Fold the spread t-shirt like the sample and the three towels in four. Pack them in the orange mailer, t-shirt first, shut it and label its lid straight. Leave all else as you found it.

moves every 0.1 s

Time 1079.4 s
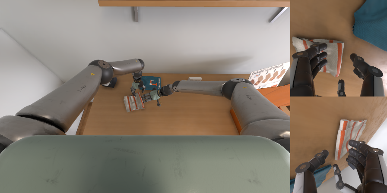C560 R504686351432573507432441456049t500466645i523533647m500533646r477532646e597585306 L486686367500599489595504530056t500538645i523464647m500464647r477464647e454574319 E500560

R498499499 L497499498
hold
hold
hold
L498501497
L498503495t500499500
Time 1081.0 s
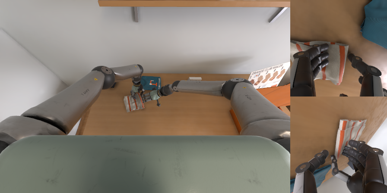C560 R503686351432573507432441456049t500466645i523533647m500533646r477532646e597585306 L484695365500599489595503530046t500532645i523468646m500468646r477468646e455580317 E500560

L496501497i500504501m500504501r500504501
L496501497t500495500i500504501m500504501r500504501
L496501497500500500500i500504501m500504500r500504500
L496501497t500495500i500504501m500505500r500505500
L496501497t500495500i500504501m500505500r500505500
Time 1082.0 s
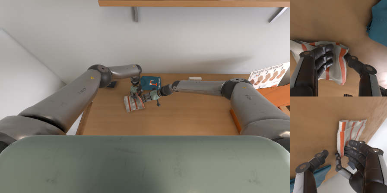C560 R503686351432573507432441456049t500466645i523533647m500533646r477532646e597585306 L481695364499599490595504531023t500521645i523480646m500481647r477481647e451578318 E500560

L496500497500500498500t500495500i500504501m500505500r500505500
L497500497t500495500i500503501m500505500r500505500
L497500497500500498500t500495500i500503501m500505500r500505500
L497500497500500498500t500495500i500504501
L497500497500500498500i500504500
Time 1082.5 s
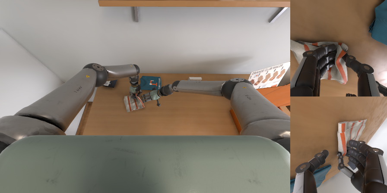C560 R503686351432573507432441456049t500466645i523533647m500533646r477532646e597585306 L480695363502599490595502531012t500516645i523485646m500487647r477487647e447577319 E500560

Lt500496498i500501499m500503499r500502499
Lt500492497i500503499m500505499r500504499
Lt500490496i500504499m500507498r500506498
Lm500506498
hold
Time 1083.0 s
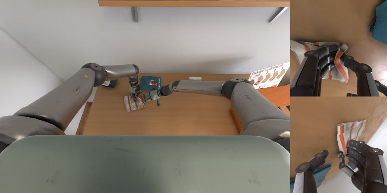C560 R503686351432573507432441456049t500466645i523533647m500533646r477532646e597585306 L480695363502599490595501531003t500510643i523489645m500490646r477493645e445577319 E500560

Lt500494497m500505498
L499499498
Lt500494498
hold
L499499498
L499498498r500501500
Li500502500
Lt500494498
Li500502499m500506498
Li500502499r500502499
hold
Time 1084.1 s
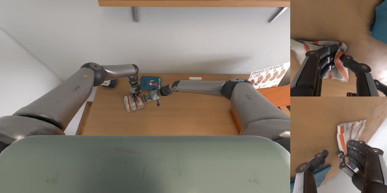C560 R503686351432573507432441456049t500466645i523533647m500533646r477532646e597585306 L480694363503599490595501531002t500509644i523491645m500489646r477494645e445577319 E500560

Lt500494497
Lr500501500
hold
L500498499501500499500
L500496499501500497500
L499494498501500495500
L499492498502500494500
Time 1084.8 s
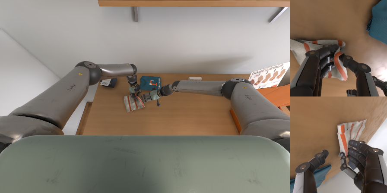C560 R503686351432573507432441456049t500466645i523533647m500533646r477532646e597585306 L480693363508599491595495530002t500508643i523491645m500489646r477494645e440576320 E500560

L499491499502500494500
L500490499502500493500
L501490499502500492500
L501490499503500492500
L500491499503500493500
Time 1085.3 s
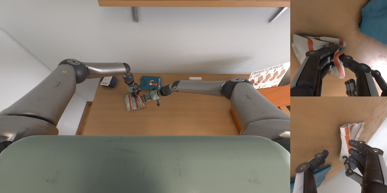C560 R503686351432573507432441456049t500466645i523533647m500533646r477532646e597585306 L481688363521598496594481530001t500508643i523491645m500489646r477494645e427573319 E500560

L500492499502500494500
L500493499501500495500
L500495499501500496500
L500497499
hold
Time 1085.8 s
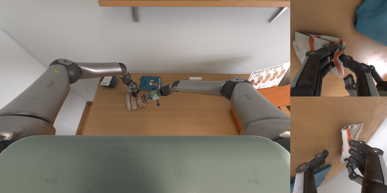C560 R504686351432573507432441456049t500466645i523533647m500533646r477532646e597585306 L481685363527596498592475530001t500508643i523491645m500489646r477494645e420572318 E500560

hold
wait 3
L500500499
hold
hold
hold
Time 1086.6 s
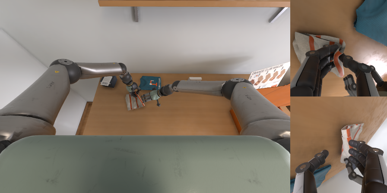C560 R504686351432573507432441456049t500466645i523533647m500533646r477532646e597585306 L482686363527596498592475530001t500508643i523491645m500489646r477494645e421572318 E500560

R498500498499501501500t500499500i500501500m500501500r500501500
R495501497498502501500t500498500i500502500m500502500r500502500
R492502497497502501500t500497500i500503500r500503500
R491502497496503501500t500498500i500501500r500502500
R490502496496504502500t500497500i500503500m500503500r500503500
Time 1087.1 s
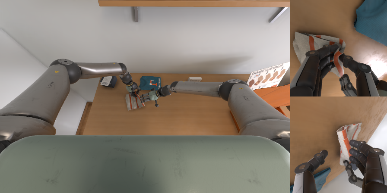C560 R500688350431572506431437463053t500464645i523534647m500534646r477535646e595587306 L482686363527596498592475530001t500508643i523491645m500489646r477494645e421572318 E500560

R489502496495504502500t500498500i500501500m500502500r500501500e490505502
R488502495495504502500t500496500i500504500m500504500r500504500e489505503
R487501495495503502500t500498500i500502500m500501500r500501500
R488502495496503501500t500497500i500503500m500503500r500503500
R487500496498502501500
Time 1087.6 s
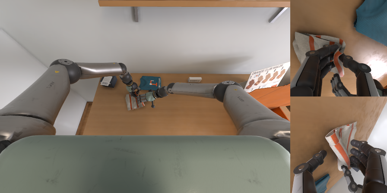C560 R494689348429570505432433472058t500461645i523537647m500537646r477537646e591590306 L482686363527596498592475530001t500508643i523491645m500489646r477494645e421572318 E500560

R485499495
R484499494
R485500494501500499500
R486500495
R490500496500500499500
